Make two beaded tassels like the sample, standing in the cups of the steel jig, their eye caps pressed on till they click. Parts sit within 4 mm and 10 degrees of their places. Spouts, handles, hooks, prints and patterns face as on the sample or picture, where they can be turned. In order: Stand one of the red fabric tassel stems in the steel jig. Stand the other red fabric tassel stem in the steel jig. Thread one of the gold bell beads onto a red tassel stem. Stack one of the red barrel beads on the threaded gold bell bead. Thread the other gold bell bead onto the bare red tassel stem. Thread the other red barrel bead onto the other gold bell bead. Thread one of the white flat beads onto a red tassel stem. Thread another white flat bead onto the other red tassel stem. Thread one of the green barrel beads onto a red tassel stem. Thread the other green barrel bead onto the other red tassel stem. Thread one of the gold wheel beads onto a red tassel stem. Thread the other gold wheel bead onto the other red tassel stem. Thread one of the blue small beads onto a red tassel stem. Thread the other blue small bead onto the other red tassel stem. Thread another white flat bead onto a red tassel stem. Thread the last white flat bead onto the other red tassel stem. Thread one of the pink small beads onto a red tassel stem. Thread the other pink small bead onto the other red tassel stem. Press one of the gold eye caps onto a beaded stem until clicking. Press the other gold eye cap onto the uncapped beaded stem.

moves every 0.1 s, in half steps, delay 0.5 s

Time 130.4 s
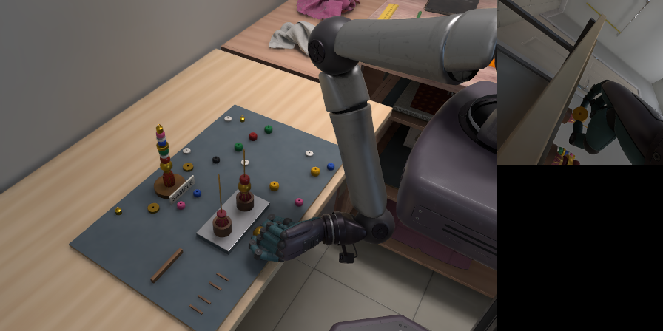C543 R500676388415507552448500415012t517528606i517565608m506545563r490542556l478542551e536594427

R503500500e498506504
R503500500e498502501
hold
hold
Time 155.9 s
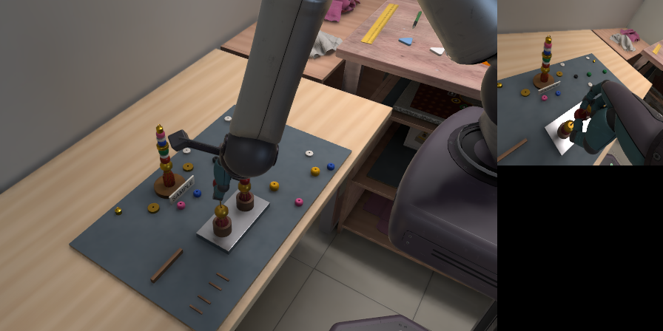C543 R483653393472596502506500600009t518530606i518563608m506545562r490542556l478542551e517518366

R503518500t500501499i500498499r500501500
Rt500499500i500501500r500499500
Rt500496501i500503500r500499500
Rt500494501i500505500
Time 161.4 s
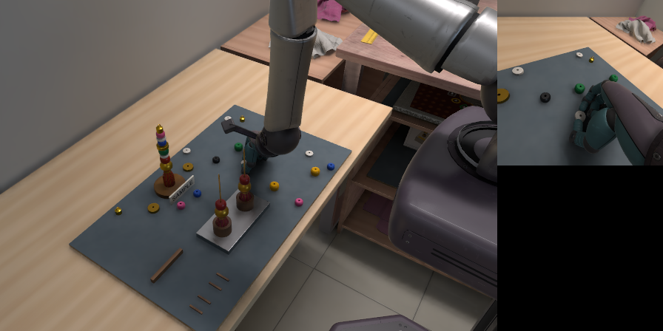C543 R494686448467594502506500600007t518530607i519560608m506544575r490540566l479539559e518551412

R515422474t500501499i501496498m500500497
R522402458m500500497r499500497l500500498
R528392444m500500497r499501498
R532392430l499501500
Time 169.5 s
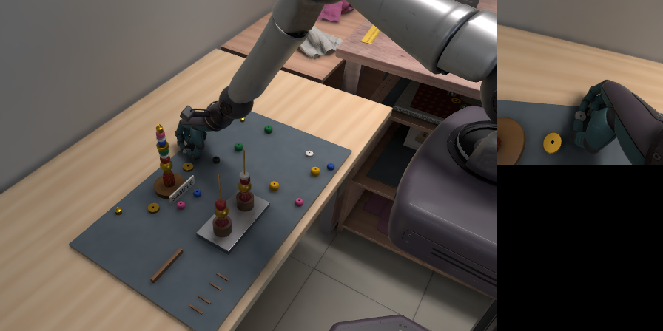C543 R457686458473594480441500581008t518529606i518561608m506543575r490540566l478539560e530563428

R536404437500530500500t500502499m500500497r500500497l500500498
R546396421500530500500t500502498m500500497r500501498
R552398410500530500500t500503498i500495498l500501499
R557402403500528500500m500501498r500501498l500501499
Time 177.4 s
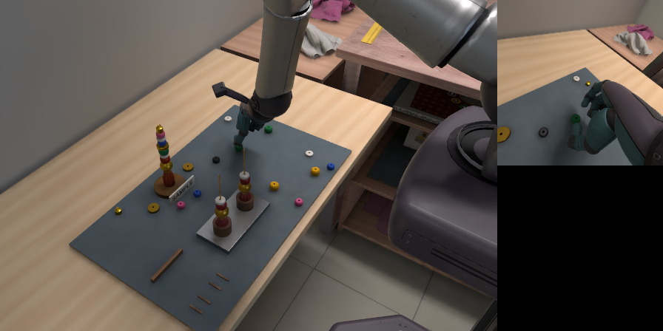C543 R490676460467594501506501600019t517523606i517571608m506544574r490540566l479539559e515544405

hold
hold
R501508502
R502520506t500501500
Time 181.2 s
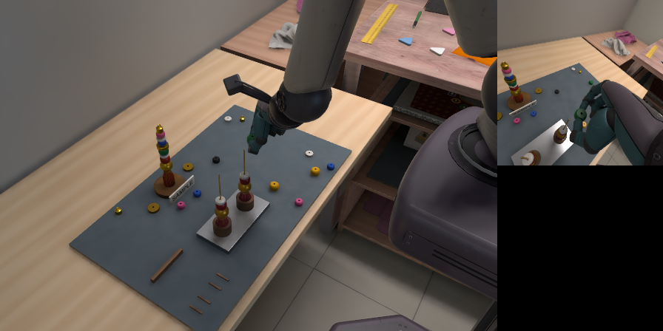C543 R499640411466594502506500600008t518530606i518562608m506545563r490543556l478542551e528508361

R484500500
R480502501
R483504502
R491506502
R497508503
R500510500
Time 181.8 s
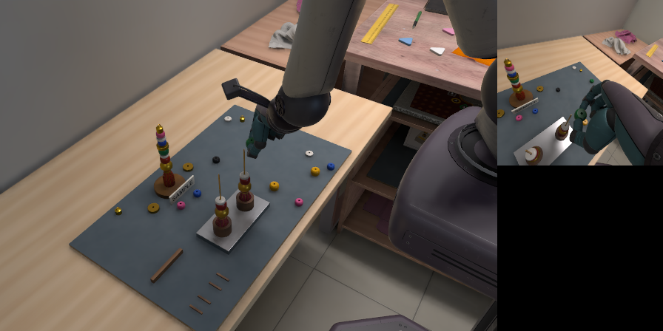C543 R498640411466594502506501600008t518530606i518562608m506545563r490543556l478542551e527508360

R503514500
R503526500
R503538500
R503550500
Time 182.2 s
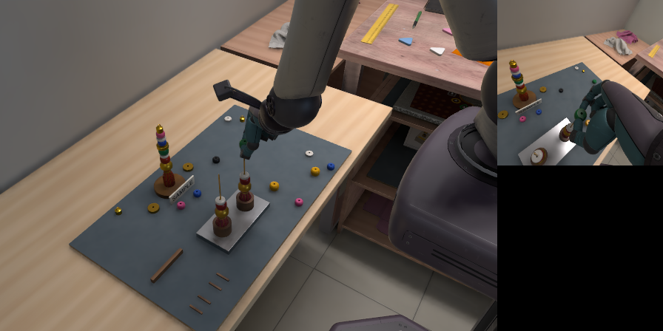C543 R495641411466594501506501600008t518530606i518562608m506545563r490543556l478542551e526509360

R503554500
R503554500
R503552500
R503542500
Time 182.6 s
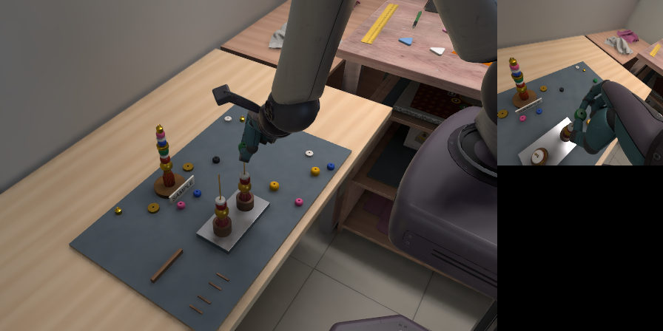C543 R495643411466594502506501600008t518530606i518562608m506545563r490543556l478542551e524511361

R503530500t499504498i501494497
R503518500t500501499i501498499
Rt500499500i500501500
R503504500t500496501i499503500
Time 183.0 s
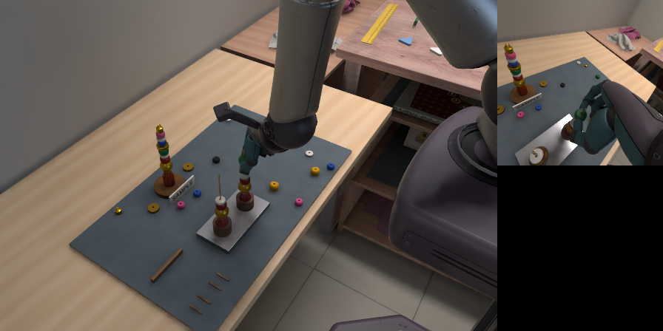C543 R495653411466594502506501600008t518530606i518562608m506545563r490543556l478542551e516520365

Rt500494501i499505499
Rt499493500i499507499m500499505r500498504l501498503
Rt499496499m500498507r500499504l501497505
Ri500502500m500498508r500498507l501498506
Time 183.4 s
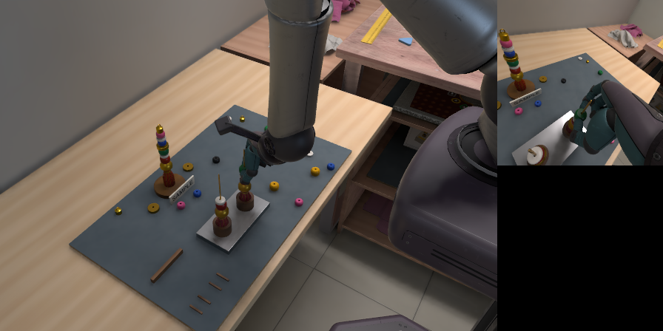C543 R495658411466594502506501600009t518530606i518563609m506545563r490543556l478542551e513524367

Rt500501500m500500506
R511496501t500501500m500501504r500500504l500500504
R527492503m500501503r500500502l500499502
R545490522r500500502l500500502
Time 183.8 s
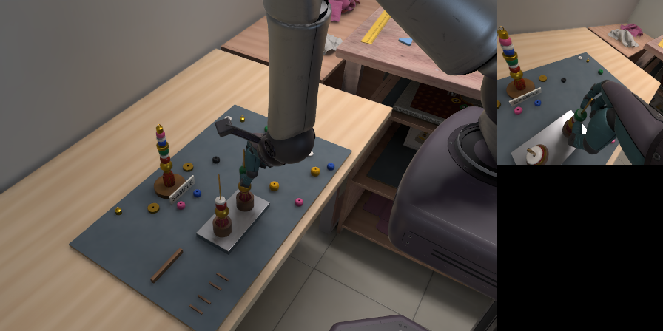C543 R495659411466594502506501600018t517524607i517569608m506544565r490542558l478541552e513525367

R562494547
R565506581r500500502l501500501
R559520608
R545530625t500499500
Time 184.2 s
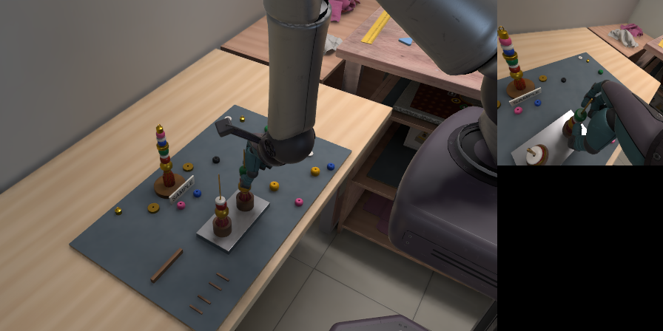C543 R496658411466594502506501600018t517524607i517570608m506543573r490541564l478539558e513524368

R533538633
R523542636
R517544639
R512546640
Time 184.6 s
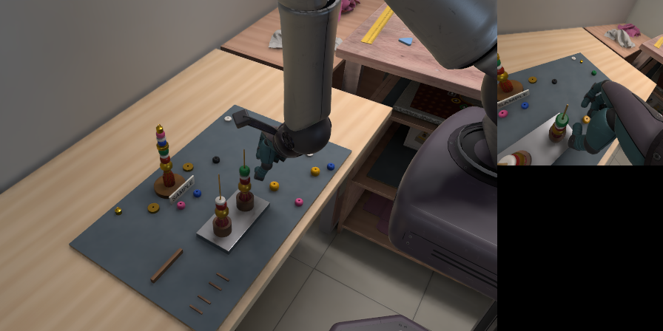C543 R504658420466594502506501600018t517524606i517570608m506543574r490541566l479539559e515525381

R508548638e528558587
R506550635
R503552632
R503548614
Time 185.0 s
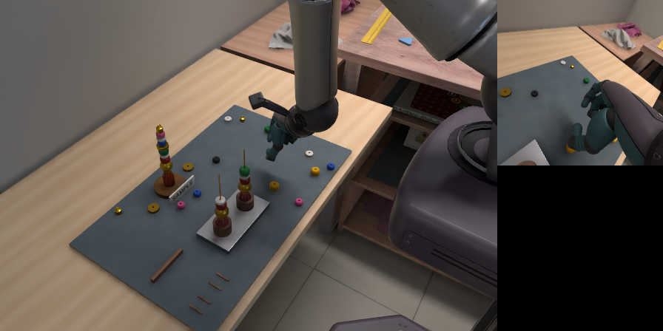C543 R509665441466594501506501600019t517523606i517570608m506543574r490541566l479539560e519532401

R501544584
R502532551
hold
hold
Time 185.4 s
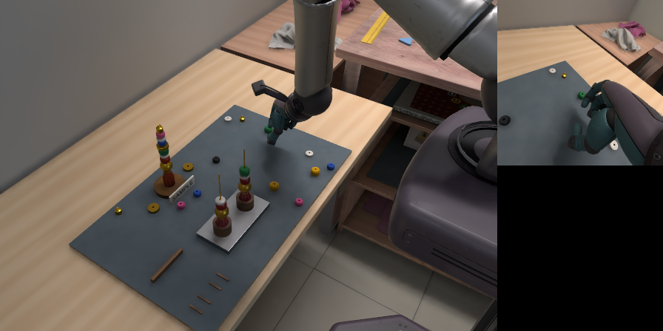C543 R510673464466594501506501600019t517523606i517570608m506543574r490541566l479539560e524542415

R501500502
hold
hold
hold
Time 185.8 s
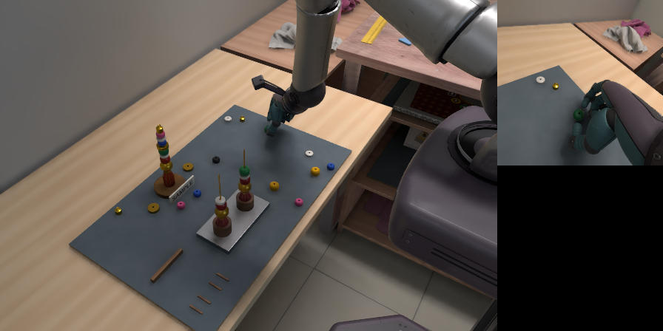C543 R510680478466594501506501600019t517523606i517570608m506543574r490541566l479539560e527549422

hold
R499498498
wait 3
R501510502
R503520503t500502500
R503528503t500503499i500497499m500500499r500500499l500500499
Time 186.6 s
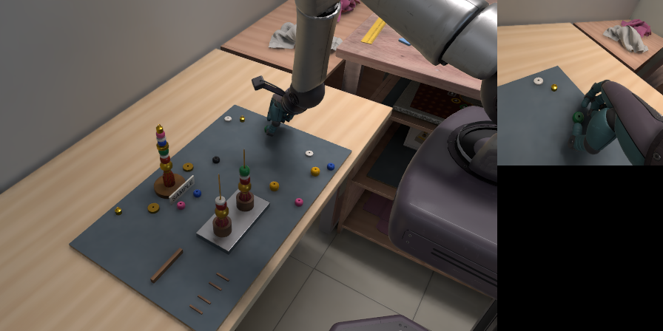C543 R510681479466594501506501600019t517523606i517570608m506543574r490541566l479539560e527550422

R503526503t500504500i500495500m500500501r500499500l500500499
R503518500t500504500l501500500
R503510500i501495500m500500501l500500501
Ri501495500
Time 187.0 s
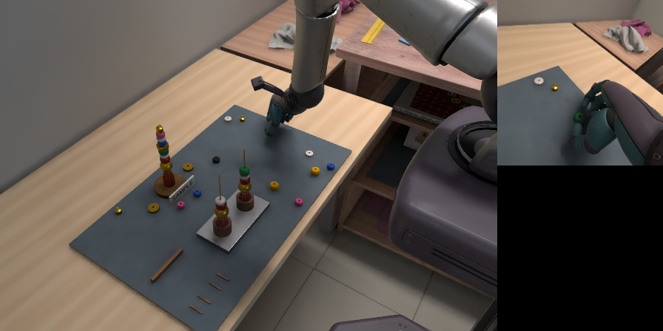C543 R509682479466594501506501600019t517523606i517570608m506543574r490541566l479539560e527551422

Rt501502500i501495500
R500500500t500498500i500499500
Rt500501499i500499499m500500499r500501499l500500499
Rt500504498i500497497m500500497r500500497l501500497
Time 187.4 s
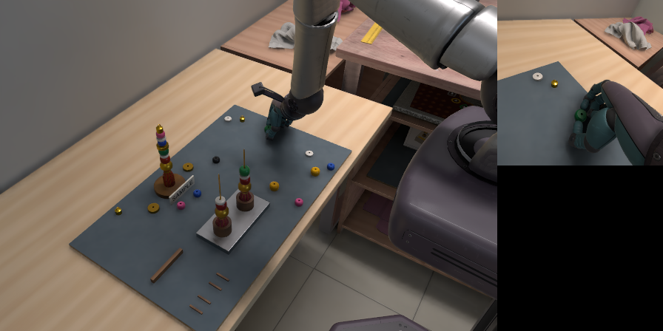C543 R510686479466594501506501600012t517528606i517565608m506543575r490540566l479539559e527554423

Rt501506498i501495498
R502490496m500500497r500500497l501501497
R502476493t500505499i501493498m500500497r500500497l501501497
R499454480m500500497r500500497
R496428459t500505498m500500497r500500497l500500498
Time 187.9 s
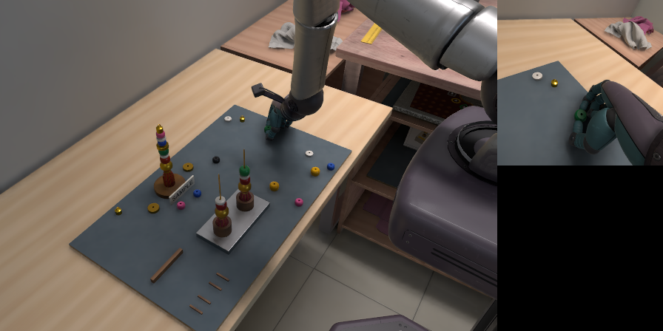C543 R509686480466594501506501600010t517528606i518562608m506543574r490540566l478539559e527555424

R492410436m500500497r500500497l500500498
R489404417
R487406405m500500497r500501497l500501498
R485410397
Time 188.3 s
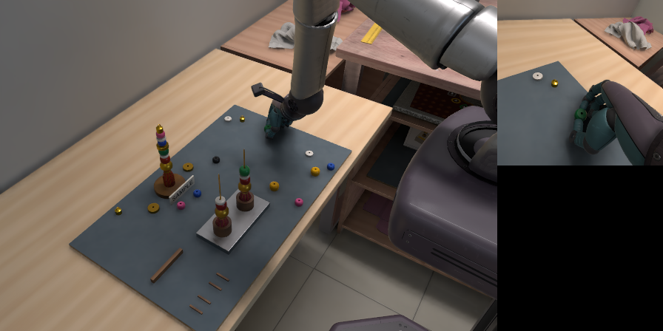C543 R509684479466594501506501600008t518530606i518562608m506543570r490540562l479540556e527552423

R484414392m500500497l500501498e479416394
R481418389e483422385
R480422388m500501498r500501499l500501499
R479426386
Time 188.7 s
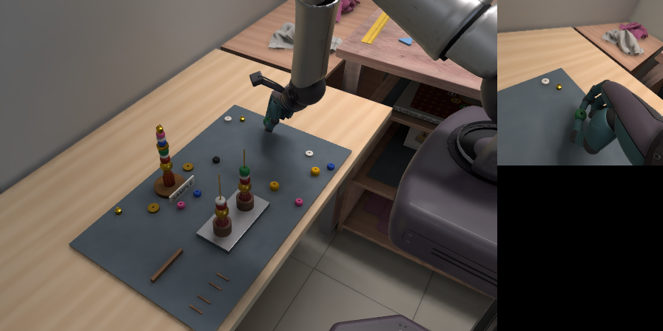C543 R508672471466594502506500600008t518530606i518562608m506543567r490540559l479540553e525540416

R479430384
R476434381m500501500r499502499
R472440379
R471446377
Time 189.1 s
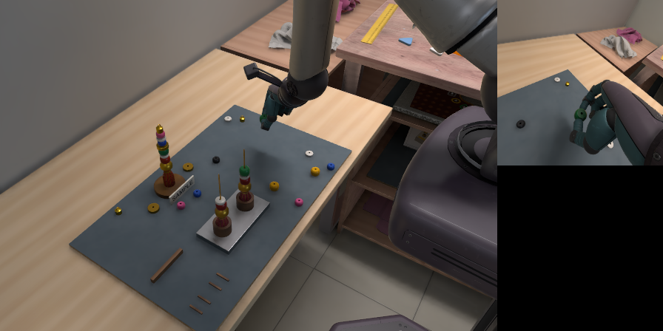C543 R505656451466594502506500600008t518530606i518562608m506544564r490541557l478541551e522523394

R467454376
R462462374500500500500e529496319
R458478375e528516318
R452496377e524528344
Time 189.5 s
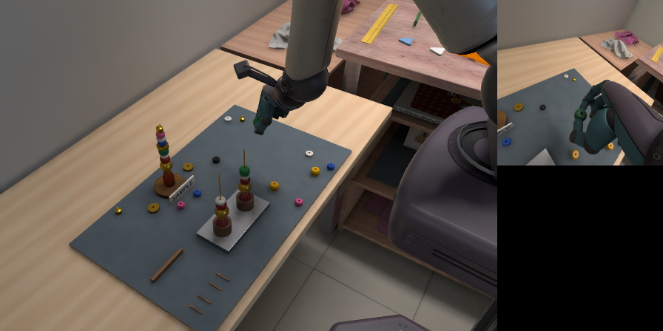C543 R501644432466594502506500600008t518530606i518562608m506545563r490542556l478542551e523513371

R455512396e516526399
R463522424
R479522455
hold
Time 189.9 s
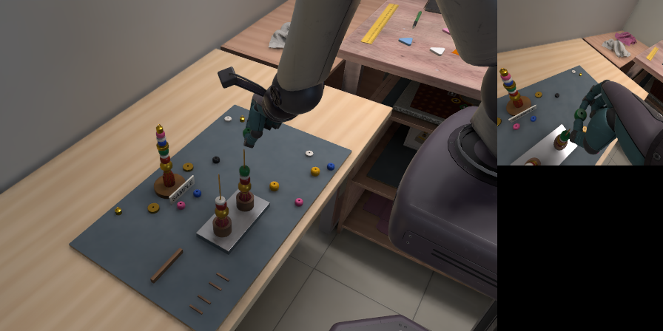C543 R495637411467594502507500600009t518530606i518562608m506545563r490543556l478542551e527511343

hold
hold
hold
hold
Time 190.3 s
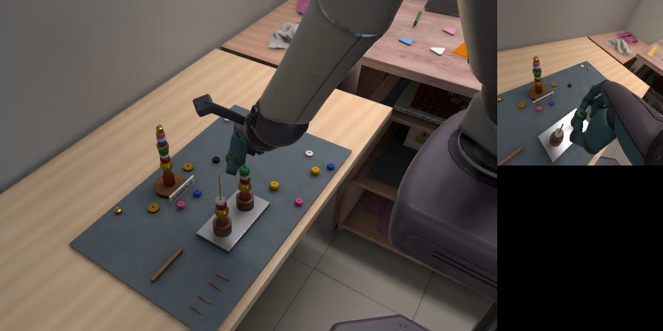C543 R488639395466594502506500600009t518530606i518562608m506545563r490543556l478542551e529514330

hold
hold
hold
hold
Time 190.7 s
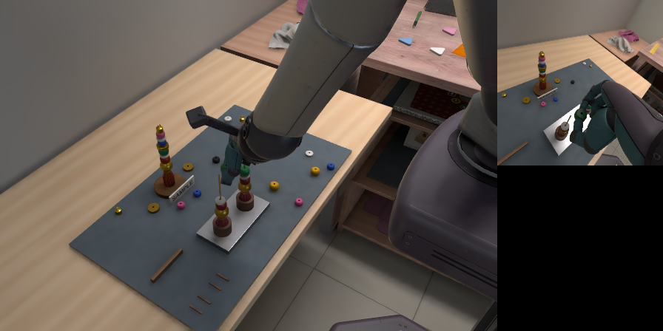C543 R487640393467594502507500600009t518530606i518562608m506545563r490543556l478542551e528515329

R494500502
R486500502
R481502503t499504498i502492496
R483504502
R489506502
R496508501
R501510502
R503514500
R503526500
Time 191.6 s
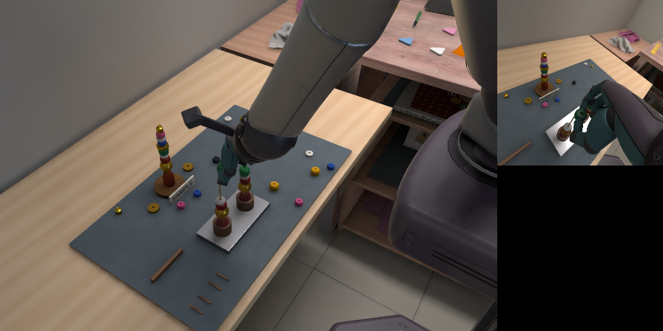C543 R485640393467594502507500600009t517530606i518562608m506545563r490543556l478542551e527515331

R503538500
R503550500
R503554500
R504554502e465550496
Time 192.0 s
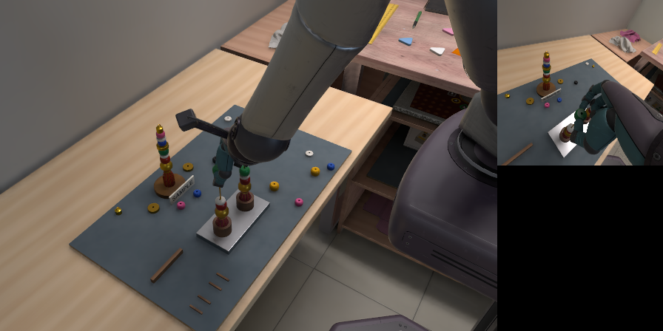C543 R483642394467594502507500600009t517530606i519562608m506545563r490543556l478542551e526517331

R503550500e466538513
R503542500e472528516
R503532500t500503499i500494497e479524510
R503518500t500501499i500498499e488516505
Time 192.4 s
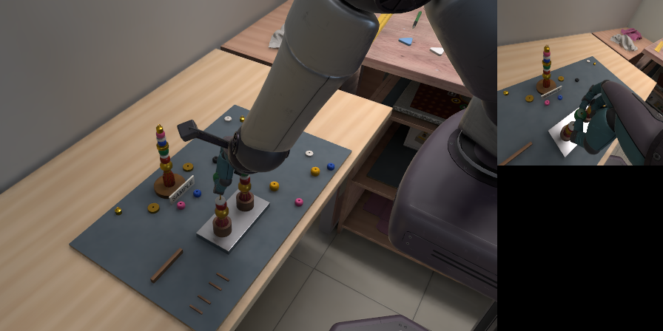C543 R483648393467594502506500600009t517530606i519562608m506545563r490543556l478542551e521526326

R503510500t500499500i500501500e494508502
Rt500497500i501503500e497504500
Rt499494500i500505500
Rt500492501i499507499m500499505r500498504l500498504
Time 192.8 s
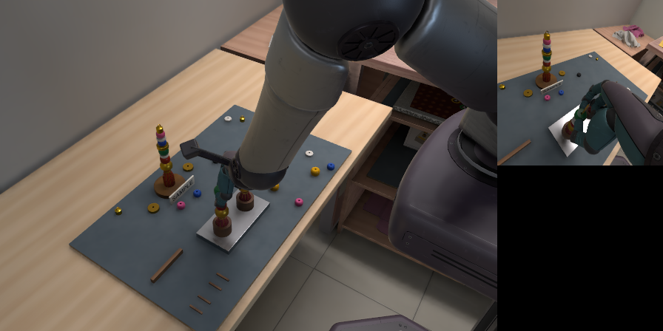C543 R483657393467594502506500600009t517530606i519562608m506545563r490543556l478542551e516531327

Rt500496500m500500506r500499504l500499503
Ri499502500m500500506r500498507l501498506
Rm500500506l501500503
R508494501500496500500m500499505r500500504l500500503
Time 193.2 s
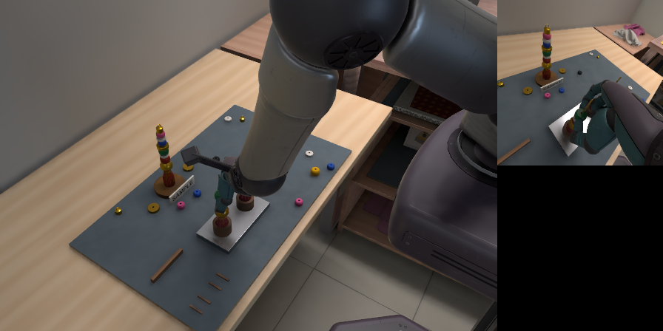C543 R483658393466594502507500600012t517528606i519565608m506545563r490543556l478542551e515532328

R518486500500492500500m500499504r500500502l500500502
R528466502500482500500r500500502
R533438508500472500500
R524418522498462501500t500498500i500502500r500500502l501500501
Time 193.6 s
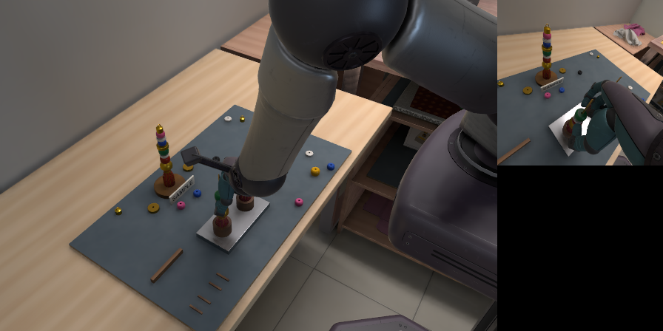C543 R483659393467594502507500600020t517523607i517571608m506545569r490541560l478540554e515532328

R504408541498458501500
R480422565498458501500
R457444588500458500500l500499501
R444474606501462502500
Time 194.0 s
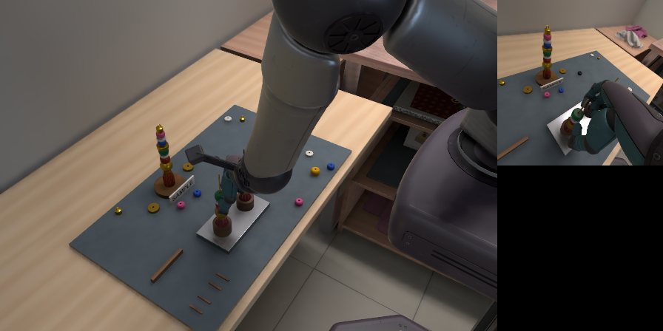C543 R486655393467594500500500600019t517523606i517570608m506544574r490541565l478540558e517525334

R438502615501464502500
R436530616501468502500
R438550612500470500500
R441568603498474501500
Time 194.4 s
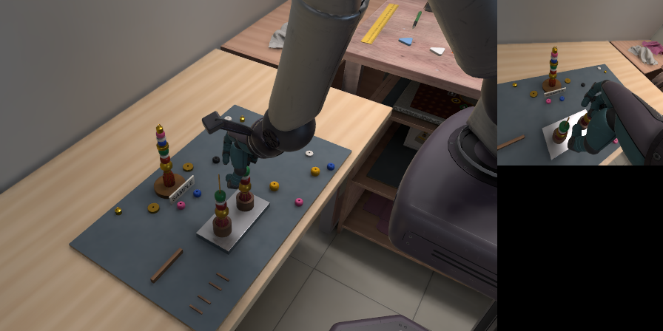C543 R486642400468594492478501597021t517522606i517572608m506544574r490541566l479540559e524511355

R446580597498476501500
R450594588500476503500
R454606579501476502500e490614617
R463616564500478500500e492622604
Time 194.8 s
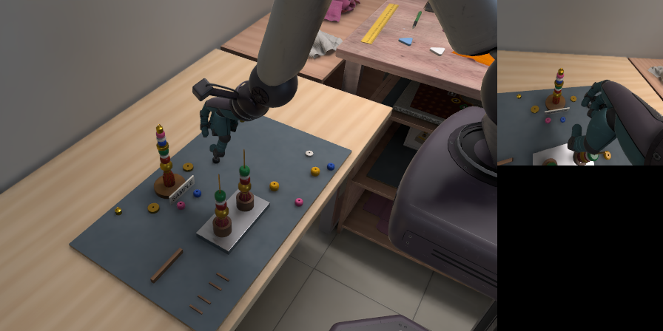C543 R475643418470594486459500591022t517521607i517572608m506544574r490541566l478539560e524514380

R471620549500480500500e496624590
R481612533498482501500e500614574
R489590518500486503500e500594552
R495562507500490503500
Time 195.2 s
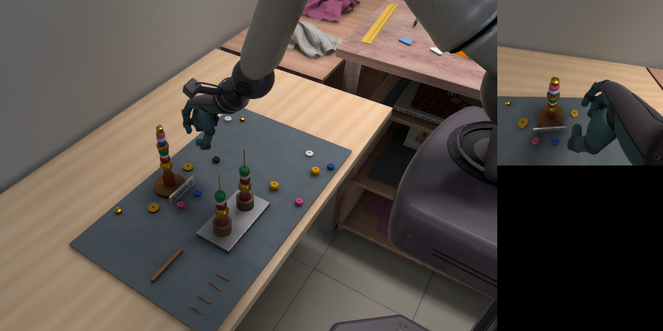C543 R465656434472594481446501584022t517521607i517572608m506544574r490541566l478539560e522529403

hold
R502512499500498500500
hold
R502500499
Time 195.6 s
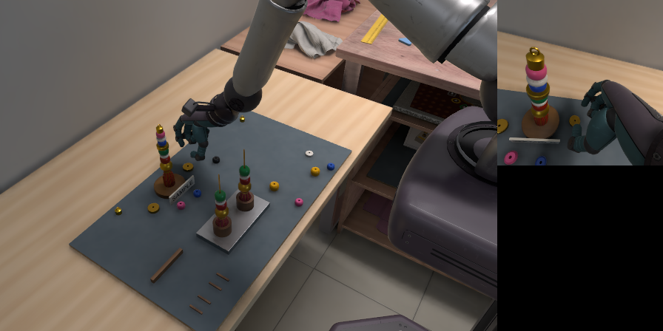C543 R460675442475594478436501577022t517521607i517572608m506544574r490541566l478539560e522548416

hold
R501502502
R501510502
R500520503t500501500i500499499
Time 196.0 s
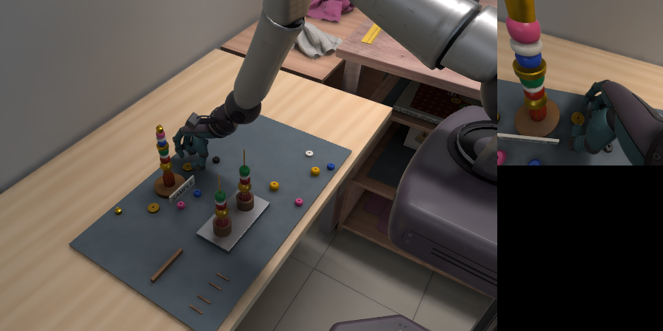C543 R460681443475594477434501575022t517521607i517572608m506544574r490541566l478539560e522552418

R500526503t500503499i500496498m500500499r500500499l501500499
R498526501t500505500i500495500m500500501r500499500l501500500
R500518500
R500510500i500496501m500500501
Rt501502500i501495500
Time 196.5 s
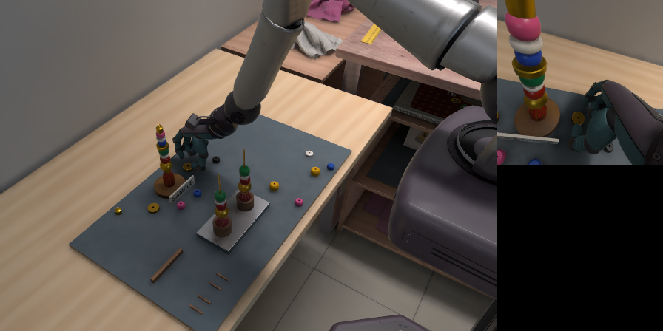C543 R460681443475594477434501575022t517521607i517572608m506544574r490541566l478539560e522552418

Rt501502500i501495500
Rt501500500i500499500
Rt499501499i500498499m500500499r500500499l500500499
Rt499504498i500496497m500500497r500500497l500500498
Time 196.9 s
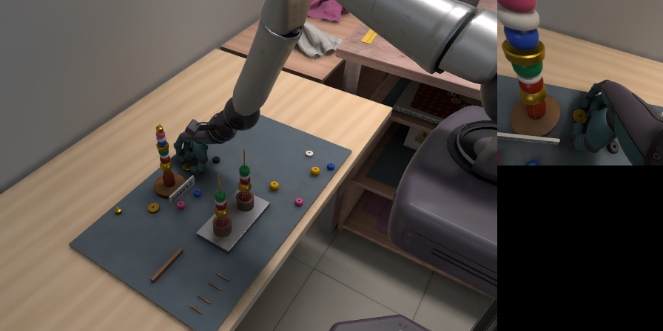C543 R459686443475594477434501575015t517526606i517567608m506544575r490540566l479539560e521557419

Rt500506498i501494497l501500497
Rm500500497r500500497
Rt500507498i501492497m500500497r500500497l501501497
Rm500500497r500500497
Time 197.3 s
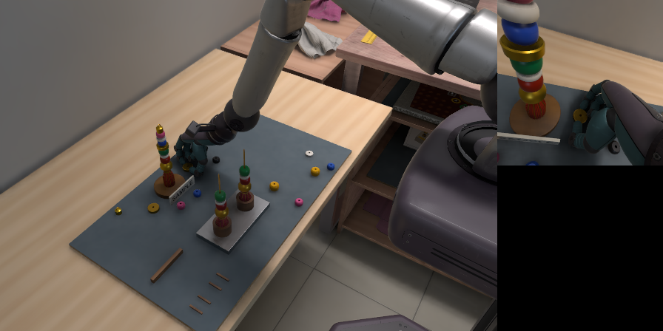C543 R459686443475594477434501575013t518526607i518564608m506544575r490540566l479539560e521557419

Rm500500497r500500497l500500498
R503498500m500500497r500500497l500500498
R503494500
R504480499500504500500m500500497r500501497l500501498
